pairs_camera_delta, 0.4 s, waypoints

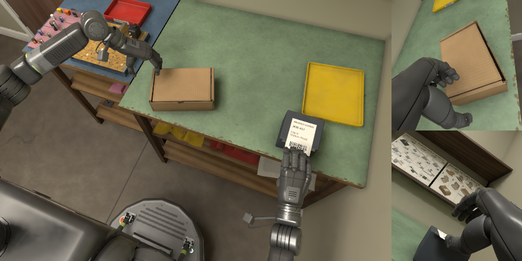R 262 77 753, 21 -63 75, 1 -76 -65, 34, tips 15 22 125, 21 72 126, 4 71 125, -13 72 121, -27 74 109. L -175 -202 903, 4 51 86, -99 14 -4, 66, tips 15 -7 125, 21 -87 126, 4 -87 125, -12 -88 122, -28 -90 109. Base. Camera 1621, -7 -43 -90

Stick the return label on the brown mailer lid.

R: position x=+29 y=+25 z=+21 rotation rx=+0.7 ry=+0.0 rz=+0.4 grip=+1 thumb thumb_x=+0 thumb_y=+0 thumb_z=-1 index index_x=+0 index_y=+0 index_z=-1 middle middle_x=+0 middle_y=+0 middle_z=+0 ring ring_x=+0 ring_y=+0 ring_z=+0 little little_x=+0 little_y=+0 little_z=+0 | L: position x=+1 y=+0 z=+0 thumb thumb_x=+0 thumb_y=+1 thumb_z=+0 index index_x=+0 index_y=+0 index_z=+0 middle middle_x=+0 middle_y=+0 middle_z=+0 ring ring_x=+0 ring_y=+0 ring_z=+0 little little_x=+0 little_y=+0 little_z=+0 | base forward=+0 left=+0 turn_left=+0.0
